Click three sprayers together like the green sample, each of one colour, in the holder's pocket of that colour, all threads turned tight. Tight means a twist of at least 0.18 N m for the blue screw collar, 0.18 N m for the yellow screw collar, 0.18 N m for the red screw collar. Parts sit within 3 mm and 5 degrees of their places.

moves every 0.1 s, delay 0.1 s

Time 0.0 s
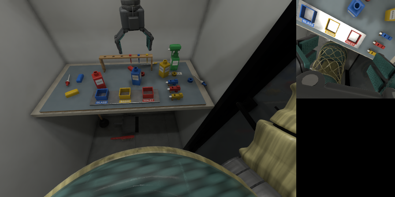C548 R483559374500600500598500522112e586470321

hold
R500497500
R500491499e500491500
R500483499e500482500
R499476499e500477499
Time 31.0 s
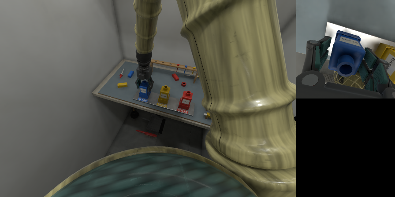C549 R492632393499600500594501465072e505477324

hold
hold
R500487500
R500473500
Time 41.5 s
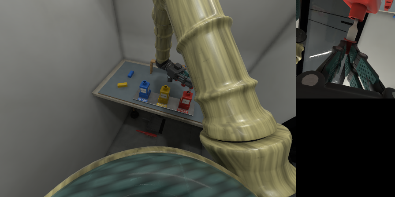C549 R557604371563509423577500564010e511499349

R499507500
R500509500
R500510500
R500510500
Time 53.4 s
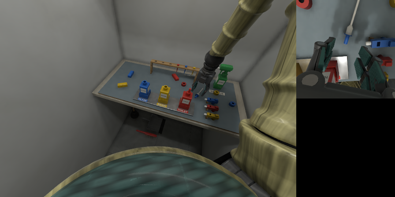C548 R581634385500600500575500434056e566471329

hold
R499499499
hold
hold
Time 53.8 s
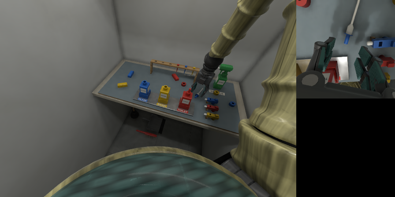C548 R581635385500600500575500434056e567472330

R499511500500500500484
R499521499
R499529499
R500530499
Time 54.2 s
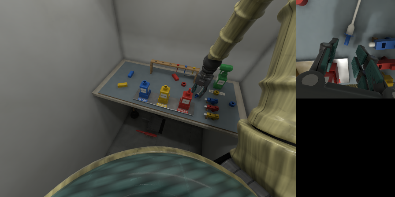C548 R581640385500600500575500434039e568475333

R500523500
R500513500
R500506499
hold
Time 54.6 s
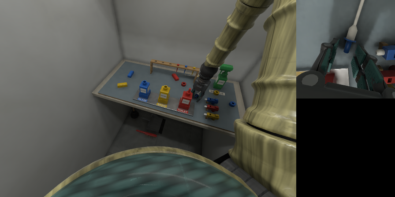C549 R581650385500600500575500434040e569482340

R499499500
R499499500501499500460
hold
R499500500500500500500
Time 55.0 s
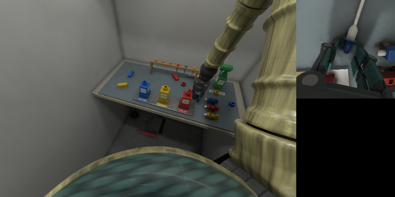C549 R581651385500600500576500434035e569482340

hold
hold
hold
R500487500
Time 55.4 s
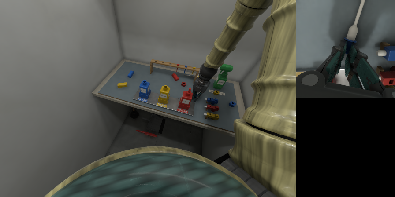C548 R581651385500600500575500434010e569482340

R498472500500500501500
R493456499498501503500
R485446500497502506500
R472444503494504512500
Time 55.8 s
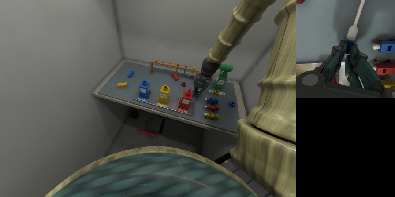C549 R579640385498600500575502434010e569475332

R461448504491506517500
R452456505488507521500
R444461505487508525500
R440465506485509527500
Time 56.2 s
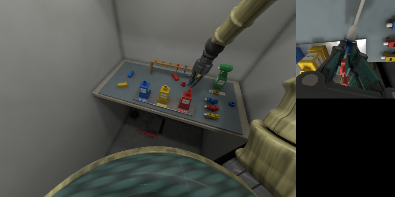C548 R564617387475596489568509428010e577467319

R440466506484508527500
R440467507484507526500
R439466507483507526500
R439466506482507526500
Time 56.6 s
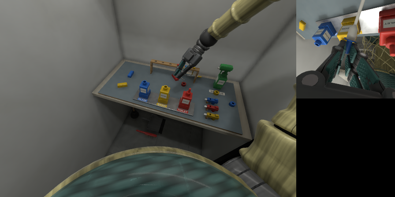C549 R538602389440576474554515417010e591473321

R439465506481506526500
R440465506481505526500
R442467506481504524500
R449473506483504521500
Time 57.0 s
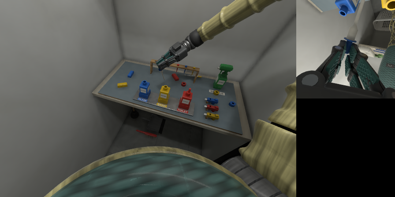C549 R512587392416541464543509410010e599484331

R460482505486503517500
R474497502491502512500
R486510501495501507500
R494511501
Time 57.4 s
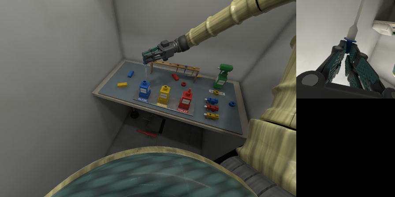C549 R495580394409512461539501408010e601495341

hold
R499500499
hold
hold
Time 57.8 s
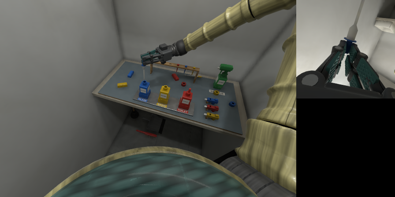C548 R493583394408509462538500408010e600499344

hold
R500507501
R500514501
R500522501
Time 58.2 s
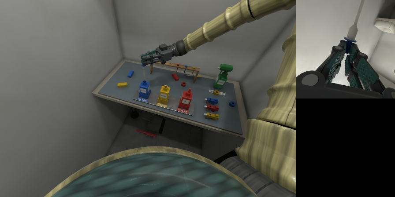C548 R493584394408509462539500408010e600499344

R500528500
R500531499500501500500
R500530500
R500526499e494513511
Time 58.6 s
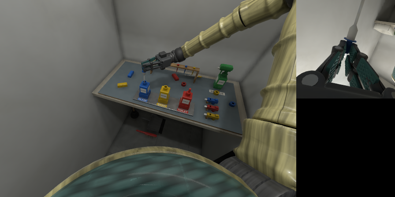C549 R493595394408509462538500408010e600506349

R499521499e494510509
R499511499
hold
R499500500
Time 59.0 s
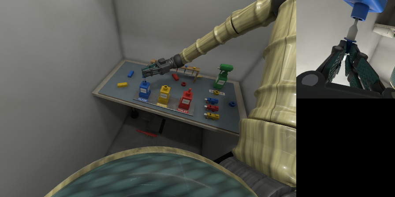C549 R493604394408509462538500407010e598511353

hold
hold
R500503499
R501506498500500501500
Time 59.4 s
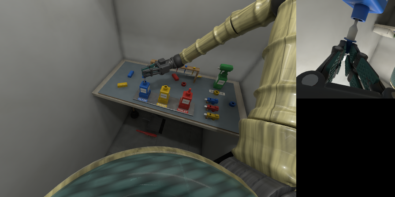C549 R493604394408509462538500407010e598511353

R501508499
R501509500
R500509500
R499509499
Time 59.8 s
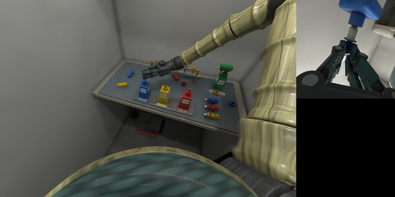C549 R494607394408508462538500407010e598514354

R500508499
R500508500
R500508500
R499507500
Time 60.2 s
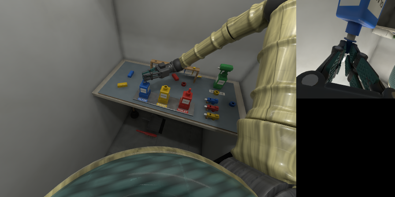C548 R494611394408508462538500407010e598516356

R499504500
R499501500500500500526
hold
R499500499
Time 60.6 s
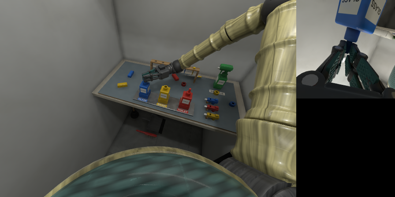C549 R494613394408508462538500407012e598518357

hold
hold
hold
R500487500
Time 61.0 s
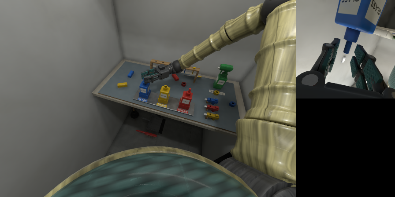C549 R493614394408508462538500407036e598518357

R501475500501500500520
R505469501504500499500
R512470504509499498500
R527483511519497497500
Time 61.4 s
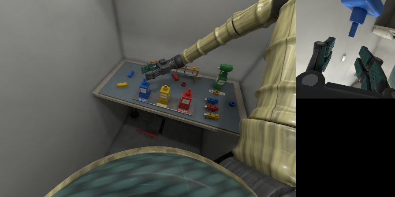C548 R495603395408510463538504408056e600512353

R541497518528495495500
R553505523534492494500
R558507524539488493500e514486482
R560508525539485492500
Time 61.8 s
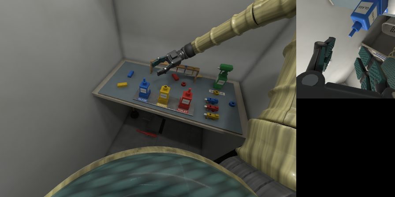C549 R514602402413533464547539421056e607504344

R560508526539483491500
R561509525537480490500
R562509525535477489500
R562509525533475488500
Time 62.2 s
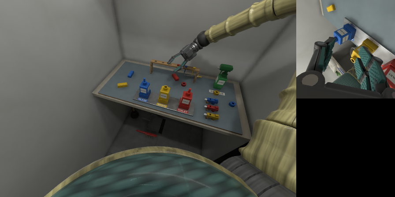C548 R541606413428563471570564468056e613501337

R561508526531473488500
R561507526529470487500
R561508526527469486500
R561508525524468485500
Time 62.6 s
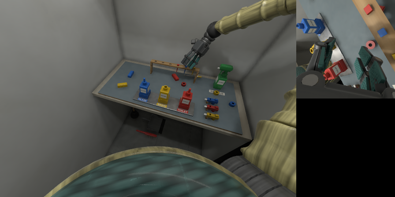C548 R568609424452585480581552528056e616500334

R562508525522466483500
R560507526520465482500
R558508526517465482500
R551513522512469483500
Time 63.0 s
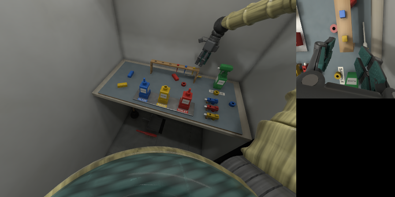C548 R595613435481598492561518577056e618501334

R540521517508476486500
R523535511505485491500
R510546503502494495500e500520515
R502543500
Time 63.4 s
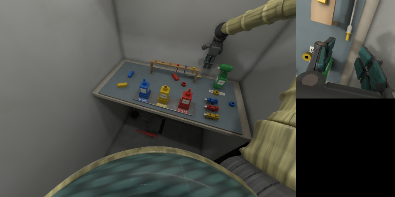C548 R610624442499600499537501593056e618505337

R500531499
R499515499
hold
R498499499
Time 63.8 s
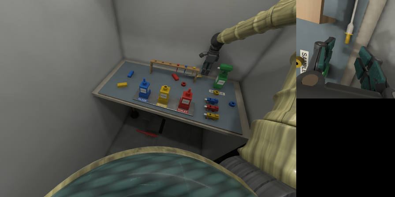C549 R611636442500600500537500593056e617511342

hold
R499500500
hold
R499505500500498500484
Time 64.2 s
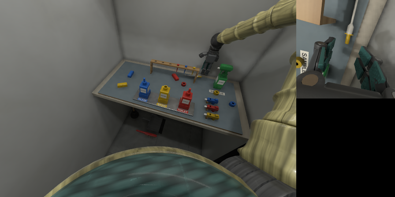C549 R610636442500600500537500593056e617511342

R500514501500494501500
R501524502500494501500
R501530501500497500500
R499527500
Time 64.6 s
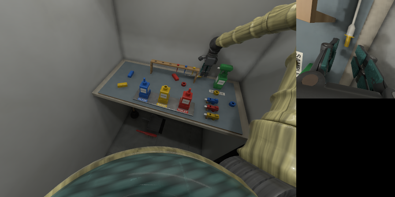C548 R611643442500600499531501595040e618516344

R499517499
R500508499
R500503499
R499500500
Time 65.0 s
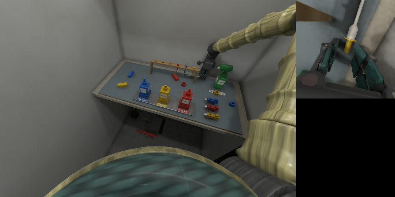C548 R611650442500600499530501595040e618520347

hold
R498499500501499500460
R499499500
R500499500500500500500
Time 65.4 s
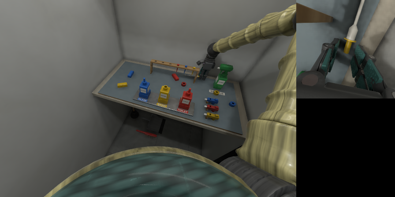C549 R611650442500600500530500595028e618520347

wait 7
R499499499
hold
R499499499
hold
R500499499
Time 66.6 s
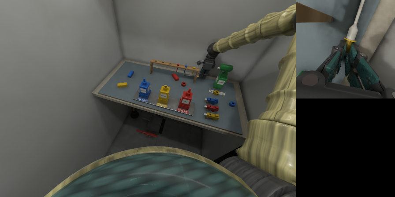C549 R611650442500600500530500595010e618520347

R500497499
R500487499
R499474500
R498458500
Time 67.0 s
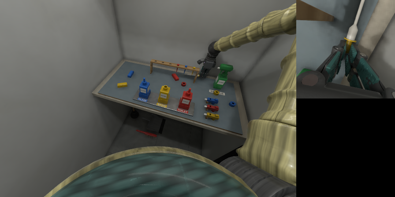C549 R611647442500600500530500595010e618519346

R498446499e503476482
R495440496498504501500e503474480
R489442491495509504500
R474451482490518508500
